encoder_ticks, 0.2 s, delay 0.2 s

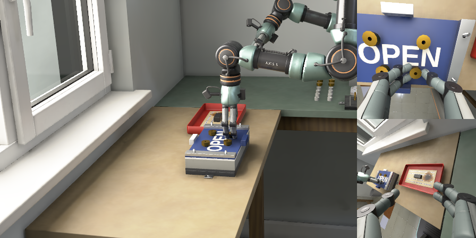R joints -20 8 129 43 -74 84, 403 -115 201, 45 61 -66, 34 -80 -50, 69, tips 0 -44 145, 12 43 147, -12 42 146. L joints -6 19 105 19 -98 96, 386 321 74, 0 0 -100, 1 -100 0, 18, tips 0 18 146, 12 -17 147, -12 -17 147. Torso joints 866. Base. Camera 64 1971 664, 27 -91 -31, -96 -26 -5
1817,2135,3510,2543,1206,3001,69,0,-44,145,12,43,147,-12,42,146,1979,2259,3247,2262,931,3135,18,0,18,146,12,-17,147,-12,-17,147,866,0,0,2048

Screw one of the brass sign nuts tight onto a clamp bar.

1817,2135,3511,2543,1205,3002,69,0,-44,145,12,43,147,-12,43,146,1982,2267,3271,2272,904,3163,0,0,4,140,12,-7,143,-12,-7,143,866,0,0,2048
